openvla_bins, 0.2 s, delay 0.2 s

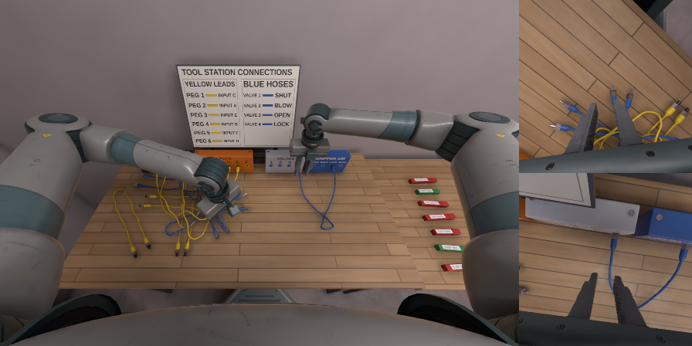R 172 -2 738, 0 61 79, 100 0 0, 30. L -117 162 649, 0 61 79, -67 59 -45, 30. Base. Head 0 52. Camera 701, 0 -61 -79

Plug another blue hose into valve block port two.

128 128 128 128 128 128 60 118 143 144 128 129 129 60 128 128 128 128 128
